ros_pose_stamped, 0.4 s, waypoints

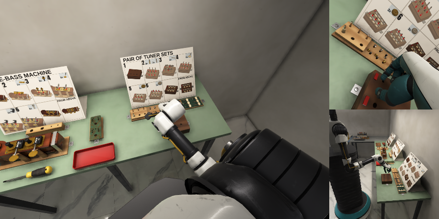R 423 -337 76, 0 0 -100, 92 -39 0, 8, tips 15 30 124, 16 63 125, 6 44 74, -10 40 66, -22 39 60. Base. Head -38 52. Camera 49 -52 747, 49 -38 -78, -62 -79 0
pose: {position: {x: 0.4227, y: -0.3370, z: 0.0755}, orientation: {x: 0.833, y: 0.553, z: 0.001, w: 0.000}}
gripper: {position: 0.0084}
thumb: {thumb_x: 0.0151, thumb_y: 0.0300, thumb_z: 0.1243}
index: {index_x: 0.0156, index_y: 0.0633, index_z: 0.1253}
middle: {middle_x: 0.0059, middle_y: 0.0435, middle_z: 0.0740}
ring: {ring_x: -0.0101, ring_y: 0.0398, ring_z: 0.0656}
little: {little_x: -0.0217, little_y: 0.0392, little_z: 0.0598}
base: {forward: 0.0000, left: 0.0000, turn_left: 0.000}
head: {pan: -0.666, tilt: 0.899}

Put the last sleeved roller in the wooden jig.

pose: {position: {x: 0.5651, y: -0.2444, z: 0.0710}, orientation: {x: 0.833, y: 0.553, z: 0.000, w: 0.001}}
gripper: {position: 0.0087}
thumb: {thumb_x: 0.0148, thumb_y: 0.0297, thumb_z: 0.1244}
index: {index_x: 0.0155, index_y: 0.0636, index_z: 0.1253}
middle: {middle_x: 0.0057, middle_y: 0.0435, middle_z: 0.0741}
ring: {ring_x: -0.0101, ring_y: 0.0397, ring_z: 0.0655}
little: {little_x: -0.0215, little_y: 0.0392, little_z: 0.0599}
base: {forward: 0.0000, left: -0.0001, turn_left: 0.000}
